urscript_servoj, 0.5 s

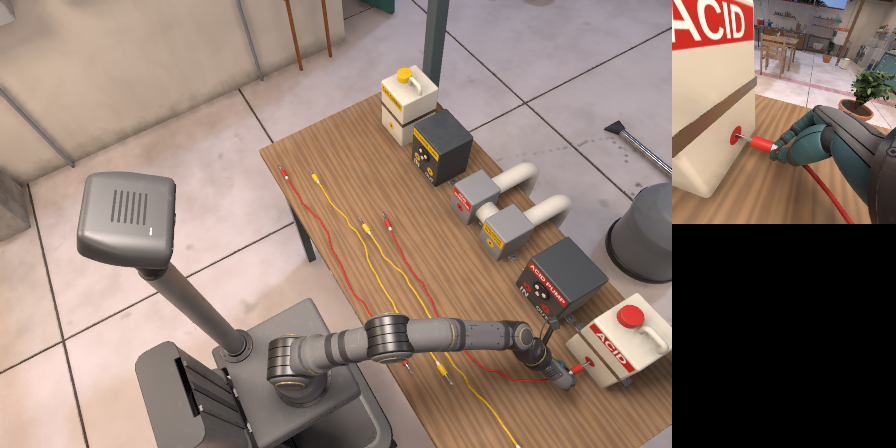R joints 28 50 7 74 108 -32 -41, 627 -313 916, 58 -6 -81, -11 -99 0, 0, tips 12 32 105, 13 48 106, 5 37 56. Torso joints 539. Base. Camera 120 -319 2106, 16 48 -86, 88 -47 -10
servoj([0.4807, 0.8704, 0.1237, 1.2856, 1.8881, -0.5583, -0.7123])
rq_move(255)
set_thumb([0.012, 0.032, 0.105])
set_index([0.013, 0.048, 0.106])
set_middle([0.005, 0.037, 0.056])
set_torso([0.539])
set_base([0.000, 0.000, 0.0000])

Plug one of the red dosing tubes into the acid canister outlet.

servoj([0.5177, 0.8969, 0.1781, 1.2220, 1.9466, -0.5800, -0.8465])
rq_move(253)
set_thumb([0.013, 0.041, 0.103])
set_index([0.015, 0.039, 0.104])
set_middle([0.006, 0.037, 0.056])
set_base([0.000, 0.000, -0.0003])
